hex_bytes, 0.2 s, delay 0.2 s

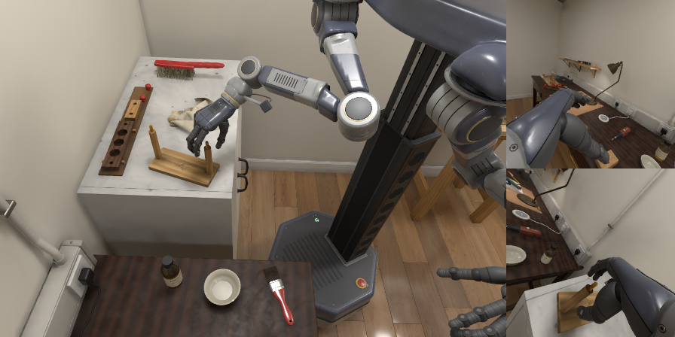R -103 655 644, -22 96 -17, -74 -28 -61, 61, tips 15 9 124, 24 86 125, 6 85 125, -10 40 65, -21 39 58. L 352 546 198, -83 54 9, 32 33 89, 96, tips 15 12 123, 21 -106 124, 4 -106 125, -13 -107 122, -28 -104 102. Base. Camera 779, 3 75 66, 100 -4 0

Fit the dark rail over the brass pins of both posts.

6118F577284A8649415768008008008008008008008008008017FD80E8008008008057FF807800800800000800800800800800800800800800800800800800800800800800800
